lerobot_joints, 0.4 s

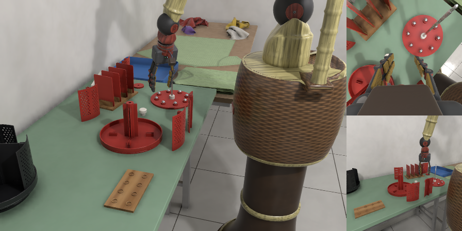R joints 10 8 51 100 -52 17 104, 490 -140 135, 12 -25 -96, -90 -44 0, 64. Torso joints 397. Base. Camera 376 1228 699, 4 -89 -46, -100 -5 1
{"j1.pos": 9.5, "j2.pos": 8.4, "j3.pos": 51.0, "j4.pos": 100.5, "j5.pos": -52.0, "j6.pos": 16.7, "j7.pos": 104.2, "grip.pos": 49, "t1.pos": 396.9, "forward.pos": 0.0, "left.pos": 0.0, "turn_left.pos": 0.0}

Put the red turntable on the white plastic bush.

{"j1.pos": 1.7, "j2.pos": 19.0, "j3.pos": 30.3, "j4.pos": 107.3, "j5.pos": -23.5, "j6.pos": 19.2, "j7.pos": 75.3, "grip.pos": 49, "t1.pos": 396.9, "forward.pos": 0.1, "left.pos": -0.3, "turn_left.pos": 0.0}
